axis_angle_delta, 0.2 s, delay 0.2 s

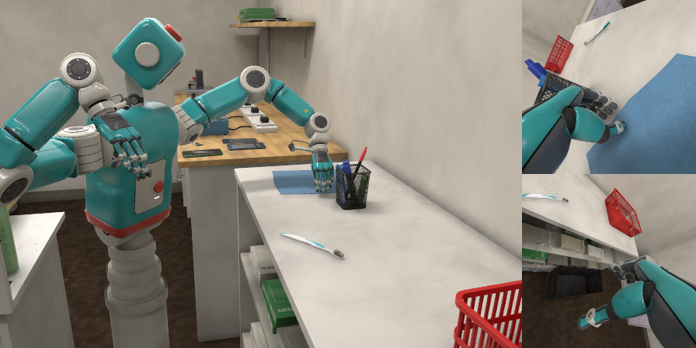R 289 -211 194, 0 0 -100, 100 0 0, 63, tips 10 -8 81, 14 69 82, 3 70 83, -8 70 80, -19 69 68. L 370 317 18, 0 -1 -100, -64 77 0, 16, tips 10 -18 82, 14 -44 83, 2 -44 83, -8 -44 81, -19 -45 72. Camera 847 -656 409, -53 79 -32, 83 56 0

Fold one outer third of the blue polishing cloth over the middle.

right position: -0.1 0.0 0.0
left position: 0.0 0.1 -1.0; rotation: 0.70 0.68 0.22 0.2; gripper: 1.8; thumb: 0.0 0.1 0.0; index: 0.0 -0.1 0.0; middle: 0.0 -0.1 0.0; ring: 0.0 -0.1 0.0; little: 0.0 -0.1 0.0
